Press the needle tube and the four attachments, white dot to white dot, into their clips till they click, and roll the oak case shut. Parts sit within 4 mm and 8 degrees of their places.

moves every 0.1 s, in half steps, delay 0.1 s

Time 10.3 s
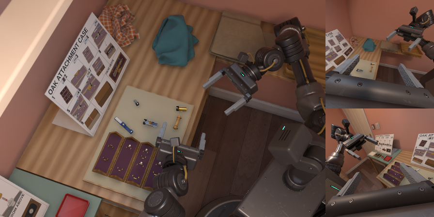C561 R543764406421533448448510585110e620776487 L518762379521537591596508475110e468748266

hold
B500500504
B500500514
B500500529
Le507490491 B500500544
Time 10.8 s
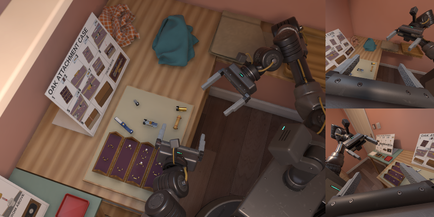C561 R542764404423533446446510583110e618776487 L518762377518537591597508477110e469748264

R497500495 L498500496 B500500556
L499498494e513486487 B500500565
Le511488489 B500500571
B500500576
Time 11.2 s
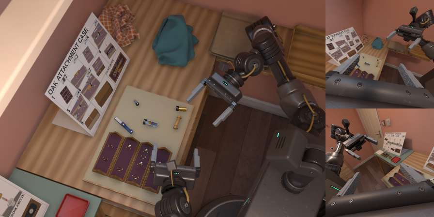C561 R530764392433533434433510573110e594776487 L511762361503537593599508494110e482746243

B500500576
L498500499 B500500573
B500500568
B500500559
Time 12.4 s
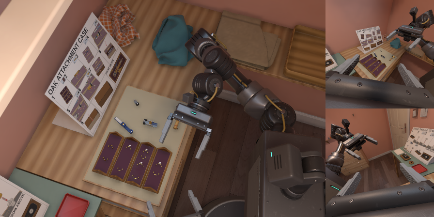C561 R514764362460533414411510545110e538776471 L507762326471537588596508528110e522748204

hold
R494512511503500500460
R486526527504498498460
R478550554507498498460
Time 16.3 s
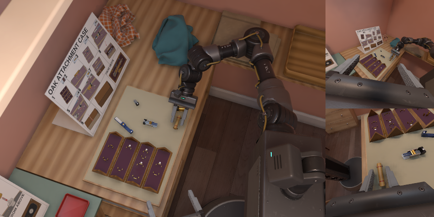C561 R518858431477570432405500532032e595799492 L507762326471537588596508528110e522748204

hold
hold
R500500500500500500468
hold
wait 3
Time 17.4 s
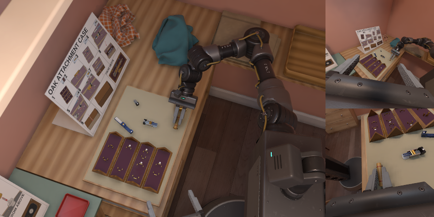C561 R518857432477570432405500532013e595799492 L507762326471537588596508528110e522748204

R482444491
R465438480501500498500
R441448469503500500500
R420468460504500498500e399534476
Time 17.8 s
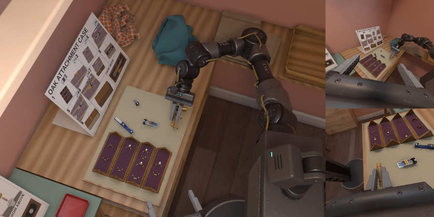C561 R513847429477570432405500532013e591799492 L507762326471537588596508528110e522748204

R404484450504500498500e381526467
R397496447504500498500e379506463
R397500447506500499500e387492459
R397500447506502499500e392480456
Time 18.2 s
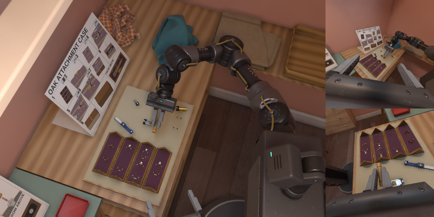C561 R496844420479572434405501531013e568804486 L507762326471537588596508528110e522748204

R397500447506502499500e394480447
R397500447506502499500e401474442
R396500448506502499500e400472434
R397502450506502499500
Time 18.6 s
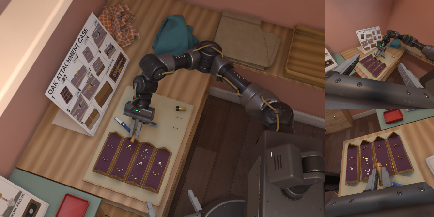C561 R472844408480575437405501532013e546800476 L507762326471537588596508528110e522748204

R402506450504502501500
R413516455504500501500
R430530466504500501500
R453536478
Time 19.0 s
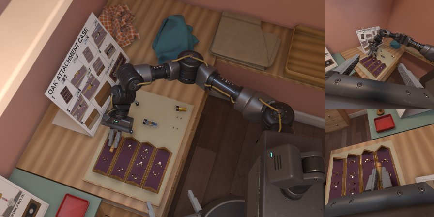C561 R455845400480576439405501532013e527795460 L507762326471537588596508528110e522748204

R475534490502502501500
R491526498
R497514500
R500504500
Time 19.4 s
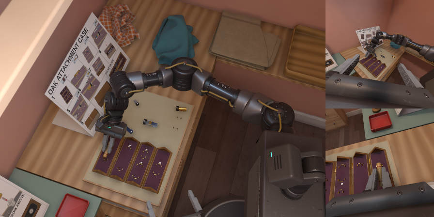C561 R448851397480577440405500532013e522796453 L507762326471537588596508528110e522748204

hold
hold
hold
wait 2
R503508500
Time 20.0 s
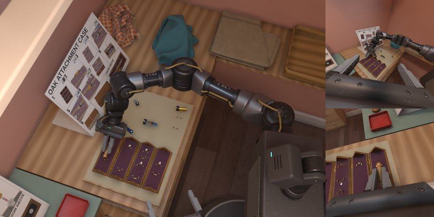C561 R448852397479577440405500532013e522797453 L507762326471537588596508528110e522748204

R503516500
R501518498
R500514500
R500508497
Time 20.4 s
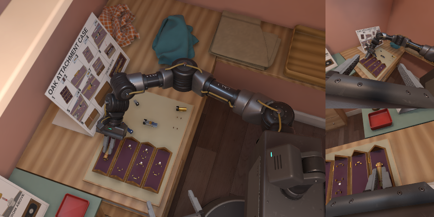C561 R448854396480577440405500532013e522798453 L507762326471537588596508528110e522748204

R500502497
R499500494
R499500494497500500500
R498502496493500502500
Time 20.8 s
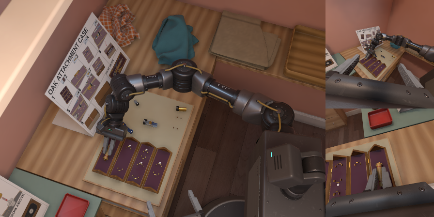C561 R448855396479577440405500532013e522799453 L507762326471537588596508528110e522748204

R500504500489500504500
R500504500486500504500
R500506500486500504500
R500510500
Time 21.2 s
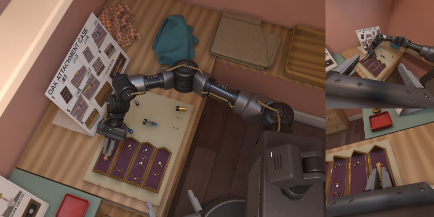C561 R448856395478573435405500532013e524801454 L507762326471537588596508528110e522748204

R500516500
R500516500
R500520500
hold
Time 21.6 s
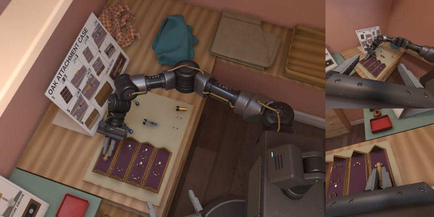C561 R448856396477569432405500532013e525803455 L507762326471537588596508528110e522748204

R500516500
R502502501
R502490501
R500488500
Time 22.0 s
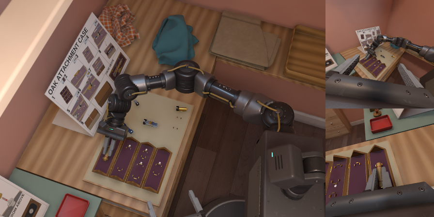C561 R448857395476569432405500532013e525804455 L507762326471537588596508528110e522748204

R500488500
hold
hold
hold
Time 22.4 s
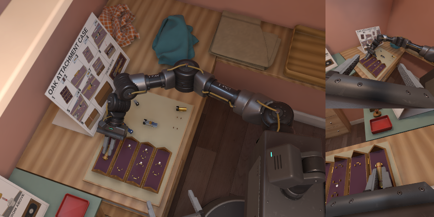C561 R448855396477570433405500532013e525802455 L507762326471537588596508528110e522748204

R501504498
R501508498
hold
hold
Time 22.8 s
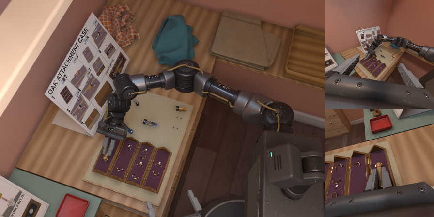C561 R448856395477570433405500532013e525803455 L507762326471537588596508528110e522748204

hold
hold
R502500501500500500519
hold
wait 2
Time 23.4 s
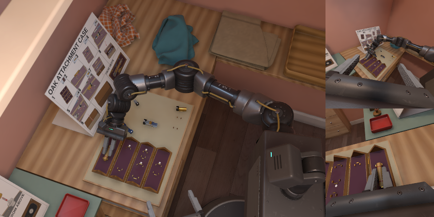C561 R448856396477570432405500532023e525803455 L507762326471537588596508528110e522748204

hold
hold
R500498500
R500492500
R502482501500502500500
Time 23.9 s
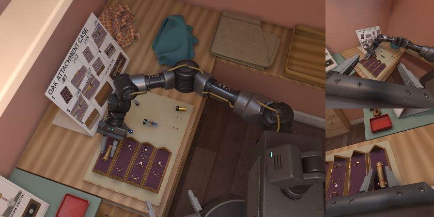C561 R448856396477570432405500532032e525803455 L507762326471537588596508528110e522748204

R502466504500508500500
R503454510500516500500
R506450515500526500500
R508456519500532500500
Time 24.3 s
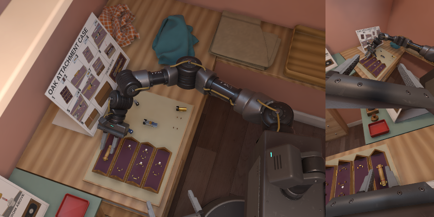C561 R448849397472570435408500540032e527801458 L507762326471537588596508528110e522748204

R510472523499536502500
R509486525499538502500
R509498525498540499500
R509500525498540499500
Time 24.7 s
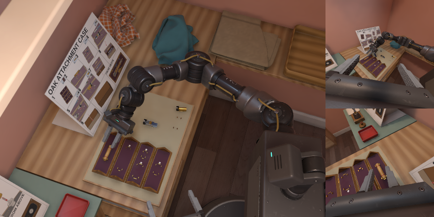C561 R450844402455570444422500562032e535803466 L507762326471537588596508528110e522748204

R509500525500538500500
R509500525500538500500
R509498525500540500500
R509500525500540500500
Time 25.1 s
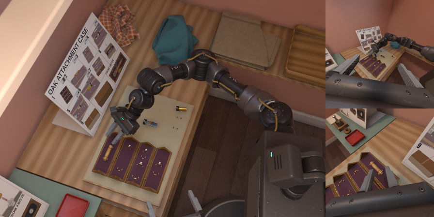C561 R452844407442570458442500581032e541806470 L507762326471537588596508528110e522748204

R509500525500540500500
R507500523500540500500
R507500523502540501500
R507500523502540501500
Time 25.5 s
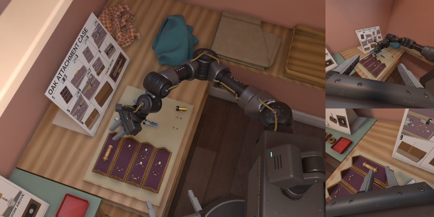C561 R454844412432570477468500595032e543807472 L507762326471537588596508528110e522748204

R510500523500538500500
R509500525500538500500
R509502525500540500500e472474483
R507500523500540500500e465452480
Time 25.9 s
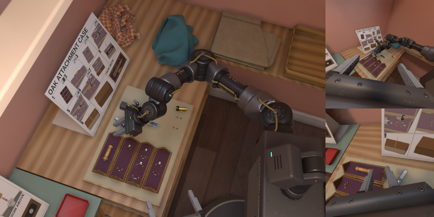C561 R456844417428569496495500600032e540806470 L507762326471537588596508528110e522748204

R509500525501540498500e459440475
R509500525501540498500e455436470
R508500522501540498500e450428463
R509500525500540500500e451402456
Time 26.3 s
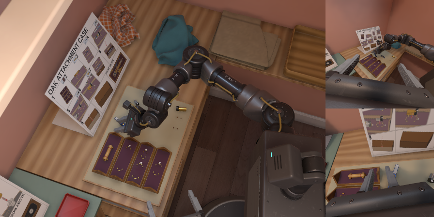C561 R457844422430570516523500597032e533795466 L507762326471537588596508528110e522748204

R509500525500540500500e451386443
R509500527501542498500e454392433
R509502525501542498500e457412428
R510512523500540497500e463438430
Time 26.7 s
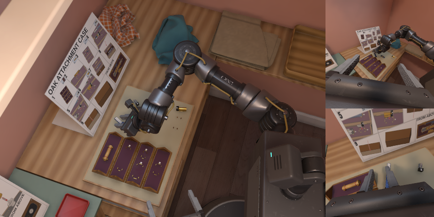C561 R459844427437569535549500587032e523775456 L507762326471537588596508528110e522748204

R508518522500534500500e470468441
R506524518500528500500e476486453
R506526512501518498500e483496466
R503520505500510500500e489496476
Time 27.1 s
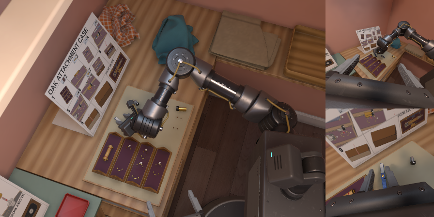C561 R460848431446569548567500574032e517767444 L507762326471537588596508528110e522748204

R502512501500504500500e494494485
Re497490490
hold
R501502498e499486492
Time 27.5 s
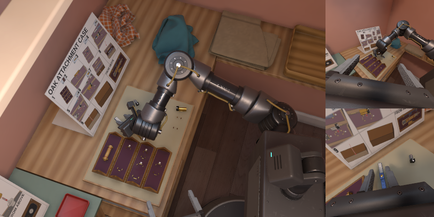C561 R461850432448569550569500572032e515766440 L507762326471537588596508528110e522748204

hold
hold
hold
hold
R499516502e496500492
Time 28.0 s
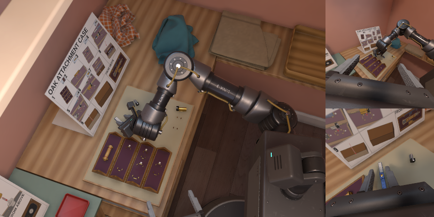C561 R461850431448569550569500572032e515764439 L507762326471537588596508528110e522748204

R499530502e493504487
R500536500e491510485
R501532498
R500520500
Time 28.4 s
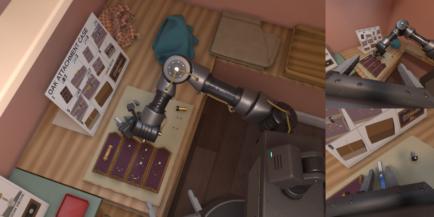C561 R460855432448569550569500572032e514765437 L507762326471537588596508528110e522748204

hold
R502500501
hold
hold
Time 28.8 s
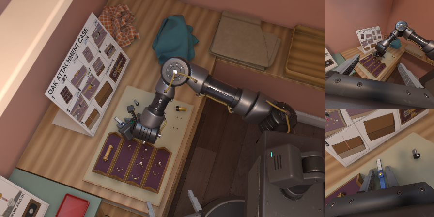C561 R461858432448569550569500572032e513767436 L507762326471537588596508528110e522748204

R500500500500500500468
hold
hold
hold
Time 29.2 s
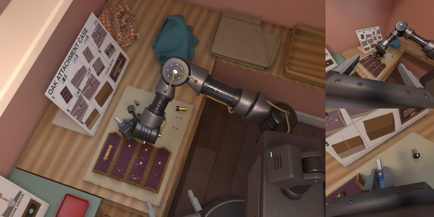C561 R461858431448569550569500572014e513767436 L507762326471537588596508528110e522748204

hold
hold
R500494500500498500500
R500486500
R501468496500494500500
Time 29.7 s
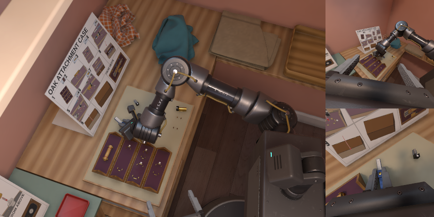C561 R461857431448569550569500573013e513767436 L507762326471537588596508528110e522748204

R502446491498488499500
R502438484498478499500
R505446478498470499500
R503466474500464500500
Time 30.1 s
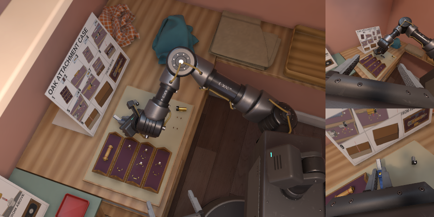C561 R461847429443570543560500580013e517759441 L507762326471537588596508528110e522748204

R501484473500462500500
R501496473498462499500e535516563
R504498472498460499500e540524569
R505500474498460499500e540524565
